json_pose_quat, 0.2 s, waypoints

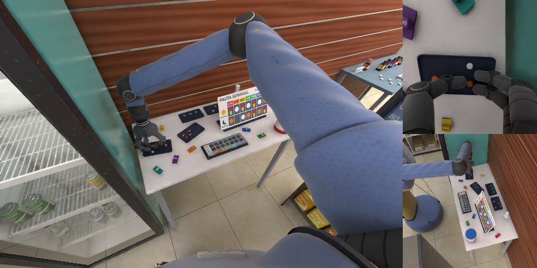R 701 123 5, 0 0 -100, 1 100 0, 12, tips 0 -18 158, 15 17 160, -15 17 160. Base. Camera 134 -19 686, 66 -14 -74, -21 -98 0
{"arm": {"position": [0.701, 0.123, 0.005], "rotation": [0.000, -0.007, -1.000, 0.000], "gripper": 0.012, "thumb": [0.000, -0.018, 0.158], "index": [0.015, 0.017, 0.160], "middle": [-0.015, 0.017, 0.160]}, "base": [0.000, 0.000, 0.000]}

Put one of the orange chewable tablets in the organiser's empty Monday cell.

{"arm": {"position": [0.701, 0.122, 0.004], "gripper": 0.006, "thumb": [0.000, -0.013, 0.158], "index": [0.015, 0.012, 0.160], "middle": [-0.015, 0.013, 0.160]}}
